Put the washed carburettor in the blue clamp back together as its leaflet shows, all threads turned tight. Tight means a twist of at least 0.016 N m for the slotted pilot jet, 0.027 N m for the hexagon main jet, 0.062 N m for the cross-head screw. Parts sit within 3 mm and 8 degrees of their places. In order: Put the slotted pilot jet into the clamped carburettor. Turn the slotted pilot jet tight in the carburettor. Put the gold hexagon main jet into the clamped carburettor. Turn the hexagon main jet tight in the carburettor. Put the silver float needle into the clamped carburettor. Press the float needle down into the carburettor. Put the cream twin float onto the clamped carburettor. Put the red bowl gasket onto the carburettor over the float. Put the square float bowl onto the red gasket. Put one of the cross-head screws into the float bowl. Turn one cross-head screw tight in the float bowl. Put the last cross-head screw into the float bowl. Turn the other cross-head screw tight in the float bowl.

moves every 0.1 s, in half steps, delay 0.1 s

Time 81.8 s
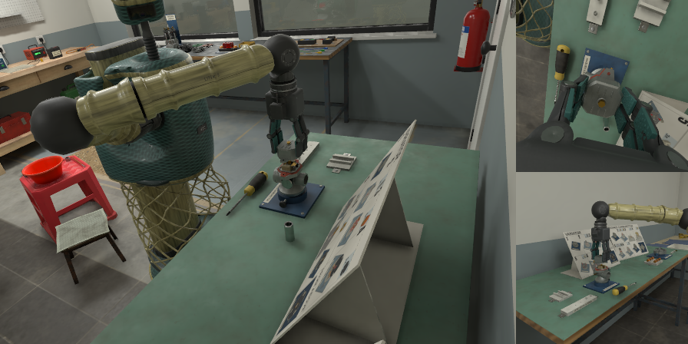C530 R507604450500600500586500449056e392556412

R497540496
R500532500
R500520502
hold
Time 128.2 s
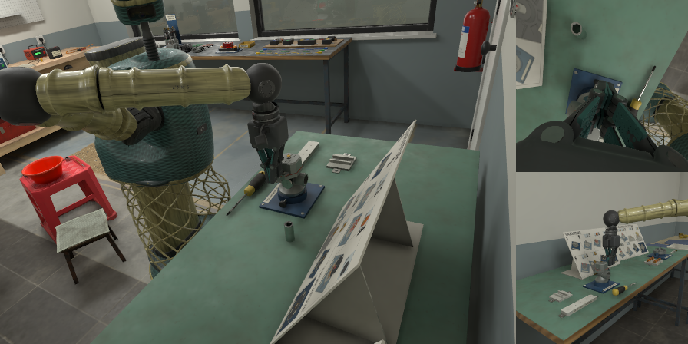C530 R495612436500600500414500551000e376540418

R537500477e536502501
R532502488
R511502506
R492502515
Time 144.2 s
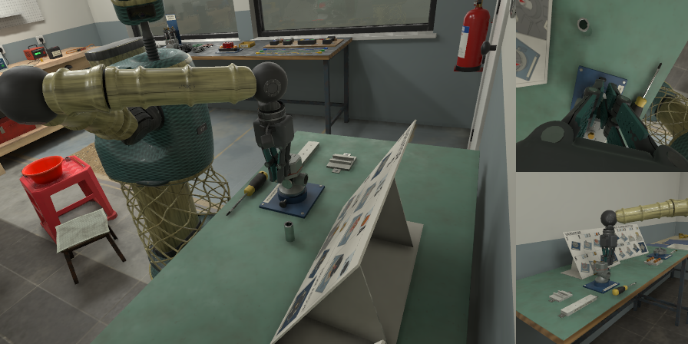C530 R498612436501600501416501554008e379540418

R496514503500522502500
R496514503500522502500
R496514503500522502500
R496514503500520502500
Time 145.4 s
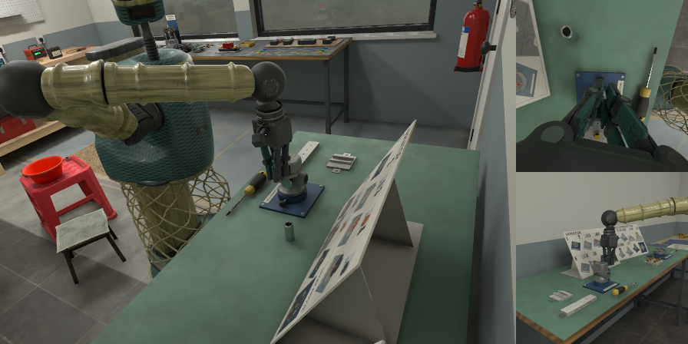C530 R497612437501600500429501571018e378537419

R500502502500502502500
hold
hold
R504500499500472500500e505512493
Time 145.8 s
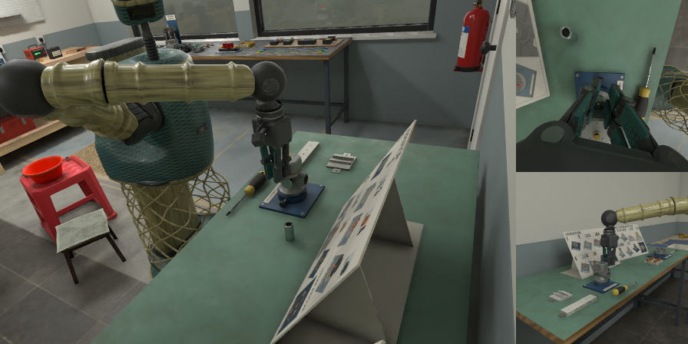C530 R497612437500600500430500571017e379537419

R511498495500444500500
R513498494500434500500e511520489
R510500497500438500500e509520489
R506502499500462500500
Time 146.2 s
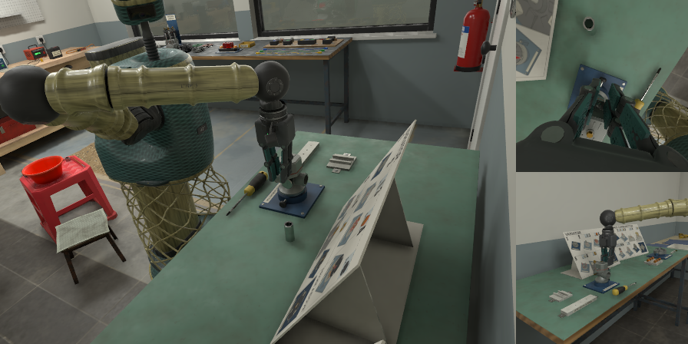C530 R500612436500600500406500534018e381541417

R502504500500486500483
hold
hold
hold
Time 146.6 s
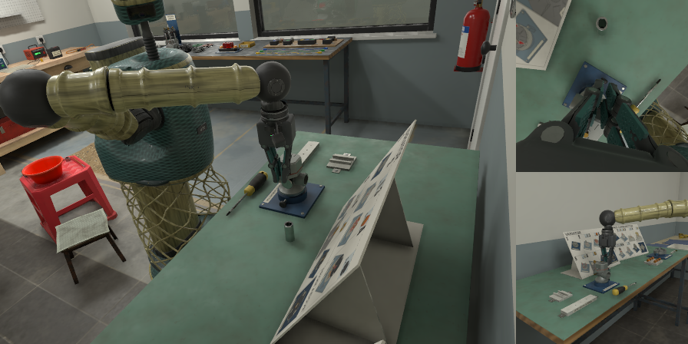C530 R500612435500600500404500528008e381541417

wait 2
R500502502
R498502500
R498502498
R499502496
hold
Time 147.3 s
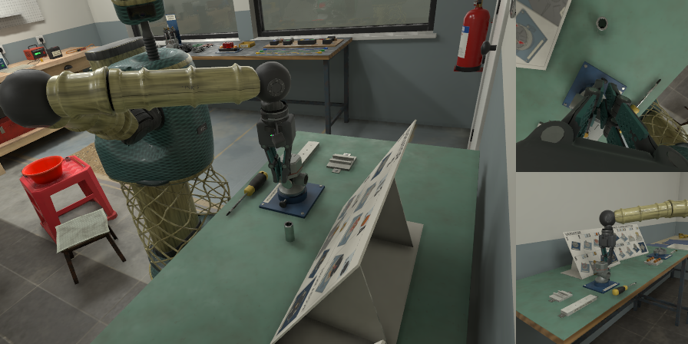C530 R500612435500600501404500528007e381541417

R497502496
R497502496498502500500
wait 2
R498504500
R498506502498506502500
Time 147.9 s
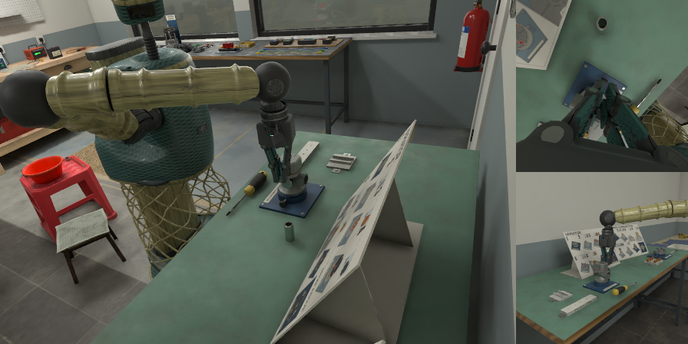C530 R500612435501600501404500528007e380542417

R496508503498530502500
R491508507500554502500e495490505
R489508509500566502500e493488507
R489508509500566502500e495484509
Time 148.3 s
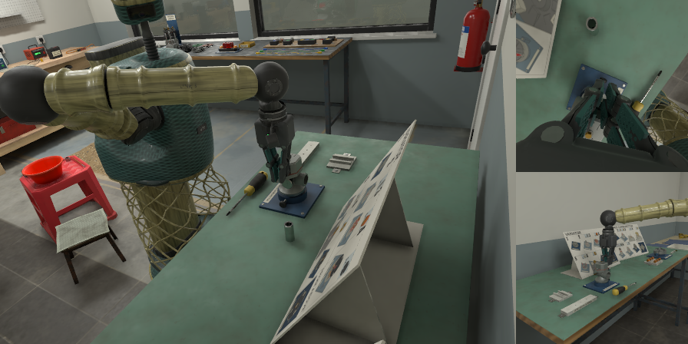C530 R499612436501600500414501552008e379539418

R493504507500542502500
R497502504500516502500
hold
hold
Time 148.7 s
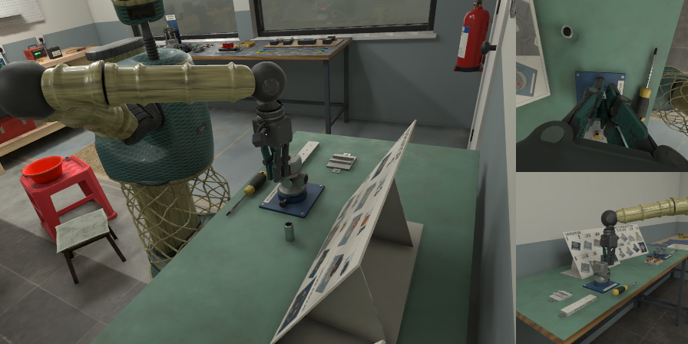C530 R498612437501600500429500571007e379538419

R499502504500502502510
hold
hold
hold
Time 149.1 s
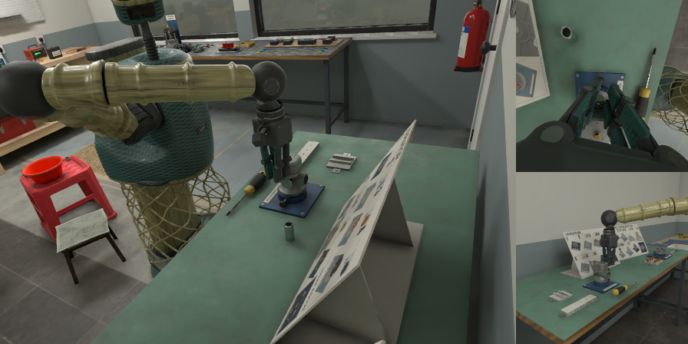C530 R497612437500600500430500571017e379537419

hold
hold
R498488500
R497470496
R491444489500496500500e483492504
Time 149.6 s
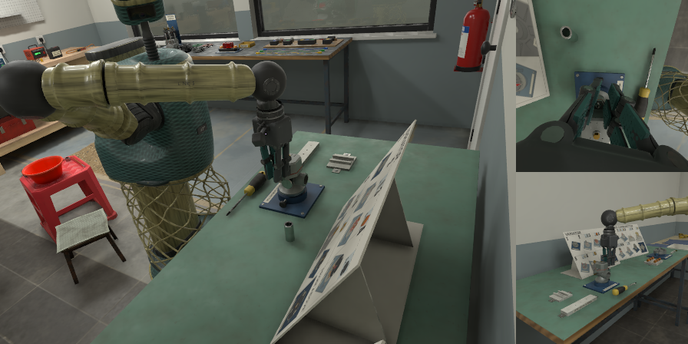C530 R497611436500600500430500571018e378536420

R486426482500486500540e477494503
R483420476500468500540e476496501
R481426475500454500540e476500499
R484446484500460500540e484502498
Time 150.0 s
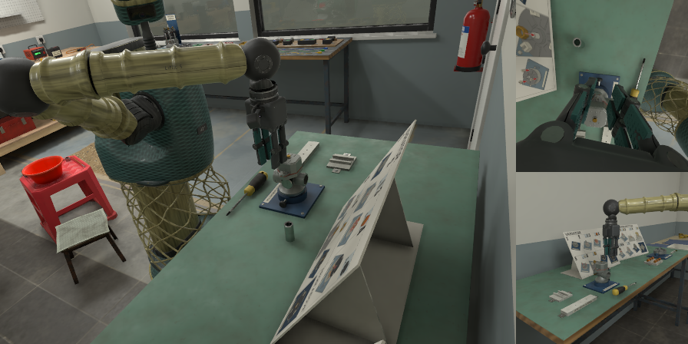C530 R494595432500600500419500558054e373536420

R489466491500474500540e492502499
R497484496500486500539
hold
hold
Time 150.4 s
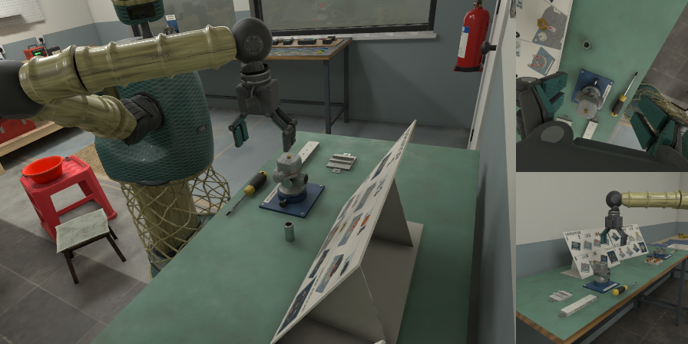C530 R492589430500600501410500543112e371536419

hold
hold
hold
hold
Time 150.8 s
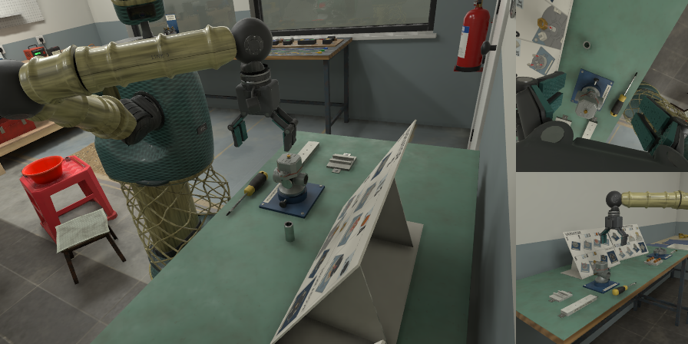C530 R492589430500600500410500543112e371536419

hold
hold
hold
hold
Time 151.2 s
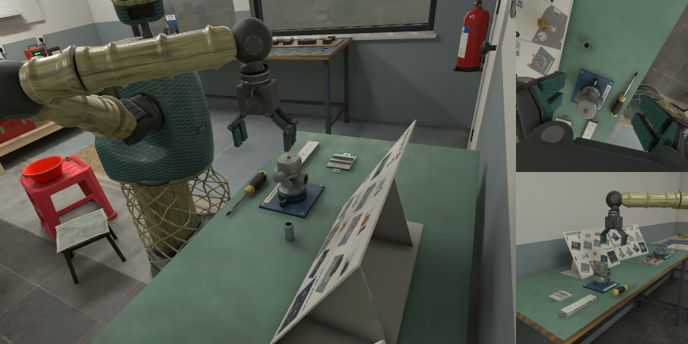C530 R492589430500600500410500543112e371536419

done
